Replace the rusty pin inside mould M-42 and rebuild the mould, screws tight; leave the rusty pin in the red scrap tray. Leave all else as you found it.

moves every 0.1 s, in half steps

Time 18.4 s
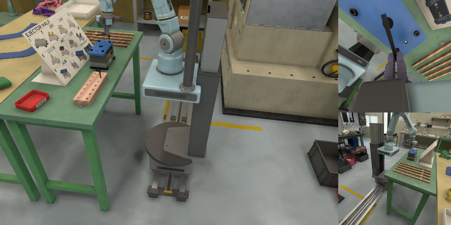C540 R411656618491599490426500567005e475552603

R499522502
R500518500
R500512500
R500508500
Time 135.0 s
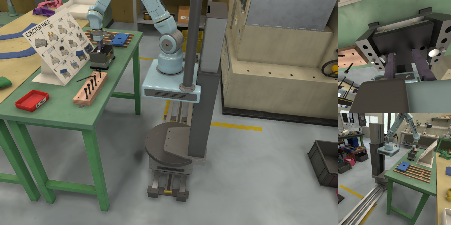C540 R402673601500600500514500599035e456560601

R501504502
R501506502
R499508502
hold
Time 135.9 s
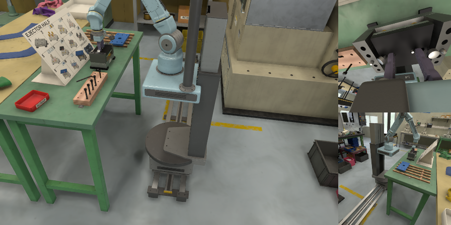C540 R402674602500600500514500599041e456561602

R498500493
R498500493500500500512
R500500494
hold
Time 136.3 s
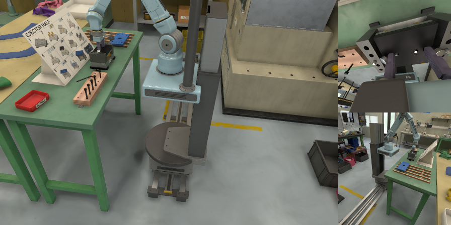C540 R402674600500600500514500599059e456561601

R500500500
hold
R500498500
R500494500
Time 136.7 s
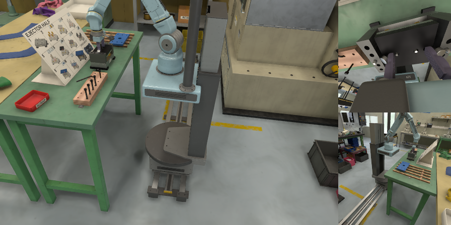C540 R402674600500600500514500599059e456561601

R500492500
R500492500
R500490500
R500490500
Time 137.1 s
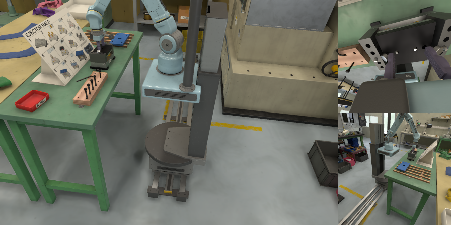C540 R402672600500600500514500599060e457560600

R500494500
R500498500
hold
hold
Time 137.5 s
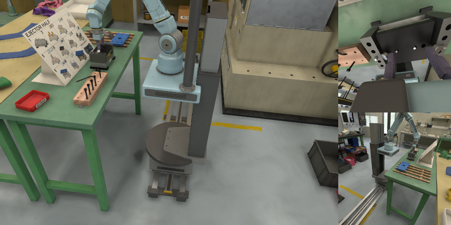C540 R402671600500600500514500599060e458559600

R499500502500500500486
R501500504500500500470
R502498509
R502496513
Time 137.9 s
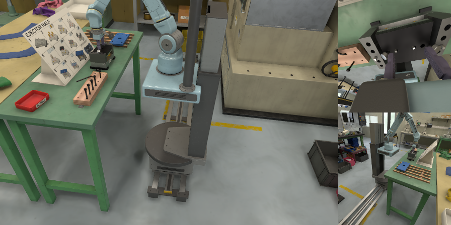C540 R402671601500600500514500599058e458559601

R504492516
R503488518
R502484513
R502486509
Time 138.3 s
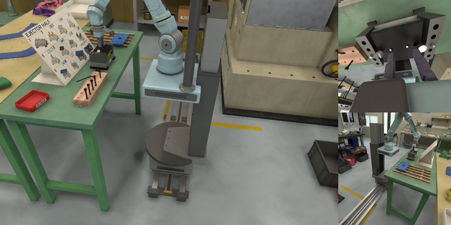C540 R403668604500600500514500599030e460558602

R500492506
hold
hold
hold
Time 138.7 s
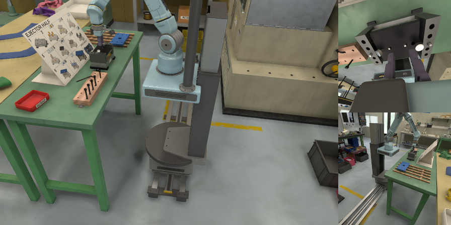C540 R403667604500600500514500599030e461558602

R498500508500524500496
R498500514500550500500
R499500518500558500500
R499500518500560500500
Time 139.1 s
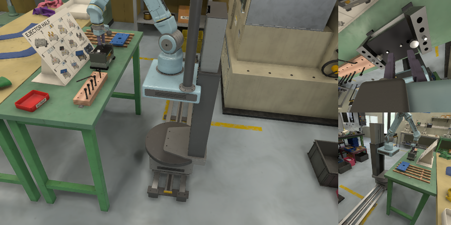C540 R403667608500600500547500588026e460558600

R498500520500562500500e496502501
R498502520500562500500
R498502520500560500500
R497500518500560500500
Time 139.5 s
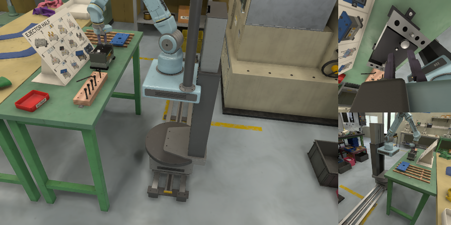C540 R402667612500600500582500557026e459558600

R499500518500562500500
R499500518500560500500
R499500518500560500500
R499500518500560500500
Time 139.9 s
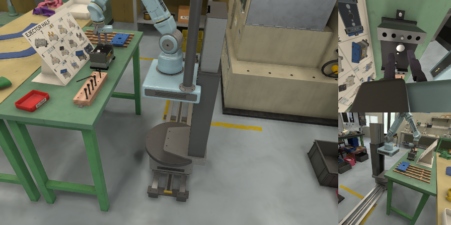C540 R402667616500600500599500514026e458559598

R497500518500554500500
R497500516500546500500
R500502508500528500500
hold
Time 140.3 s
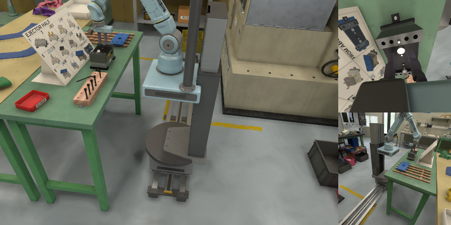C540 R401668619500600500599500486026e456559596

R500500500
hold
R500500500
R501508498
R503514497
R502518499
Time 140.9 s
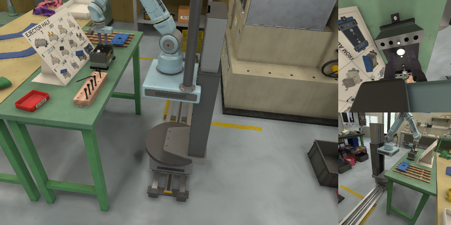C540 R402669618500600500599500486026e455560596

R502516499
R500512500
R502506501
R502502501
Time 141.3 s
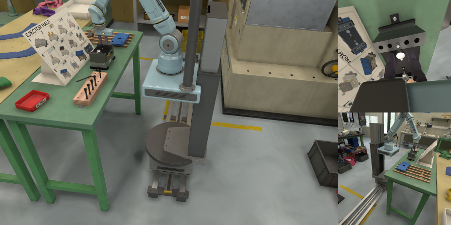C540 R402672618500600500599500486026e454561597

R504500499
R502500499499500502493
hold
hold
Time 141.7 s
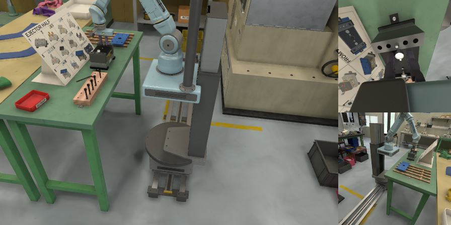C540 R402672618499600500599501486019e454560597

hold
R502500501500500500481
hold
hold
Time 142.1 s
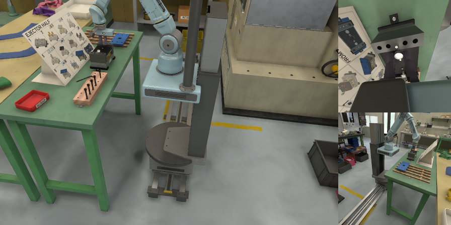C540 R403672618499600500599501486017e455560597

hold
hold
hold
hold
R500496500
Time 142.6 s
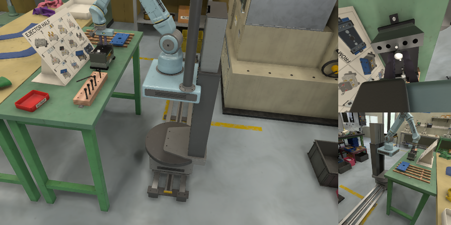C540 R403672618499600500599501486016e455560597

R500492500
hold
hold
hold
R501500498
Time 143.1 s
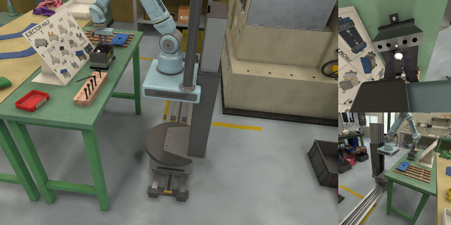C540 R403671618499600500599501486016e455560597

R500500492
R497500489
R497500489
R498502493
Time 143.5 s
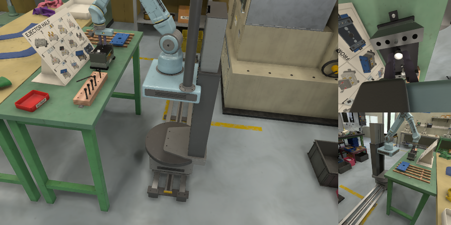C540 R402671616499600500599501486016e455560596

R501504496
R500508500
R500510500
R500510500
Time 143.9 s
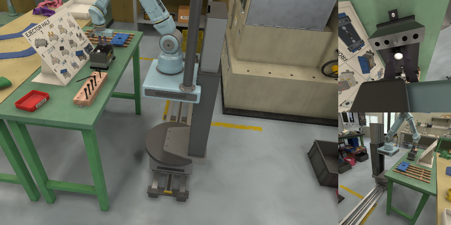C540 R402672616499600500599501486016e454560596

R500510500
R500500500
hold
hold
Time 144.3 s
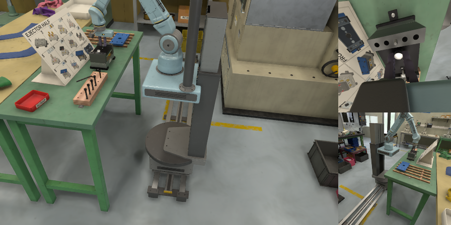C540 R402673616499600500599501486016e454561596

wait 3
R500500500
R500502500
R500506500
R500508500
R500510500
hold
hold
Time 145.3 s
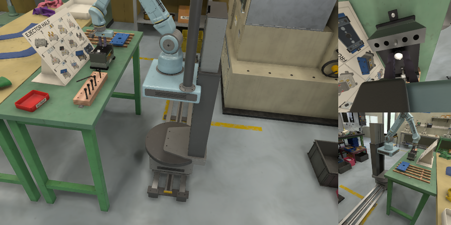C540 R402673616499600500599501486016e454561596

hold
R500510500
R500512500
R500514500
R500514500
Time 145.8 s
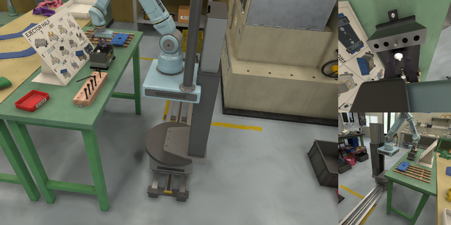C540 R402674616500600500599501486016e453561596

hold
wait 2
R500510500
R500512500
R500514500
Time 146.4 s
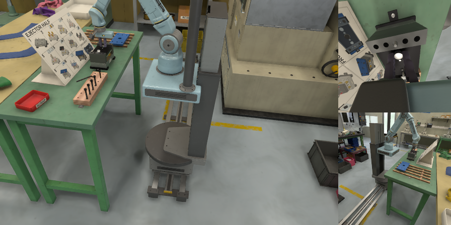C540 R402674616499600500599501486016e453561596

hold
R500512500
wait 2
R500506500
R500502500
R500498500
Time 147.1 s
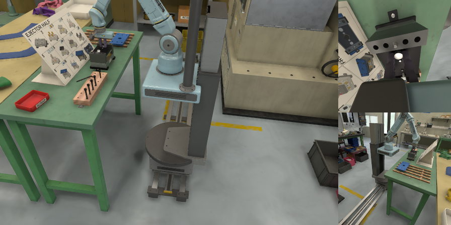C540 R402675616499600500599501486016e453562596

R500494500
hold
R500492500
hold
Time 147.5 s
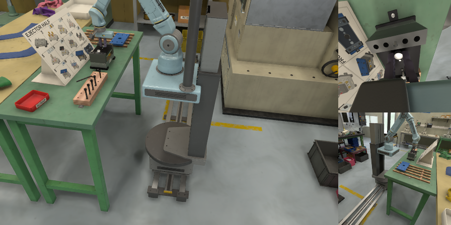C540 R402674616499600500599501486016e453561596

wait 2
R500502500
R498504499500500500510
R498506499
R496506501
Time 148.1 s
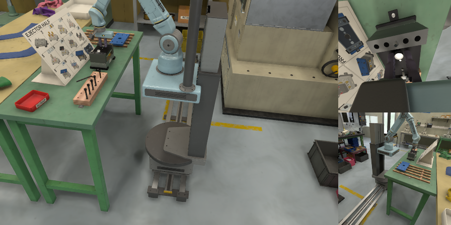C540 R402674616499600500599501486025e453561596

hold
R500500500
hold
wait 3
R499476498
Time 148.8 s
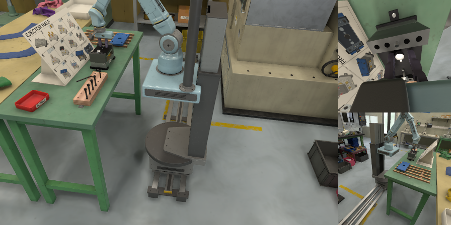C540 R402675616499600500599501486026e452562596

R498454493501500498500
R496456480514500496500
R492474462527500493500
R489482445537500494500e498496422
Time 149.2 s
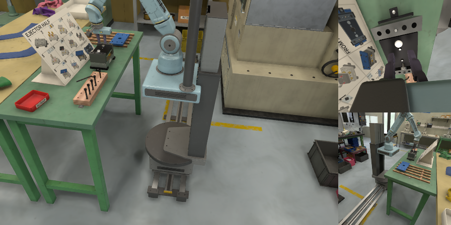C540 R401666611502599510599499486026e456558588

R491488439543500494500e494502423
R489498438545500495500e483512416
R489510438543500494500e475522409
R491514447538500497500
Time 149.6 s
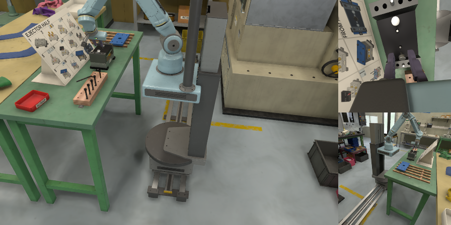C540 R399666598506591541599499486026e452561570

R493514460530502497500
R498510479517502499500
hold
hold
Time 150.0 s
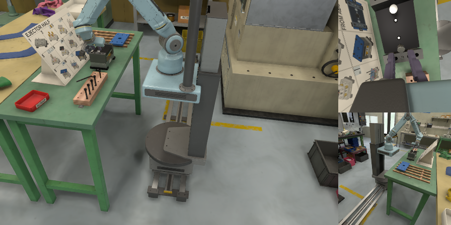C540 R398668593508584554599501485026e449565560

hold
R501508504499498498500
R503516509
R503520511
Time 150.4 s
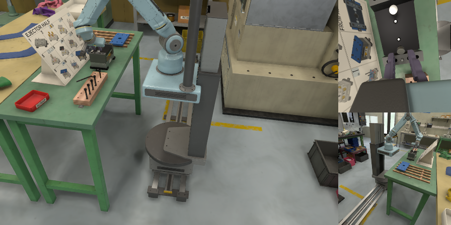C540 R398670594508584554599499486026e448565560

R503516509
R504512507
R503508505
R503504503
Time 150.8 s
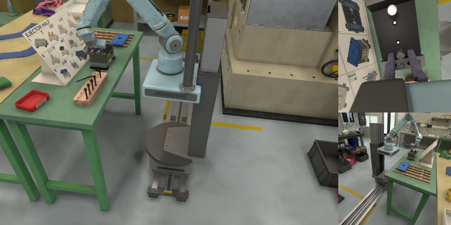C540 R399672595508584554599499486026e447566560

R504502501
hold
hold
R500500500500500500493
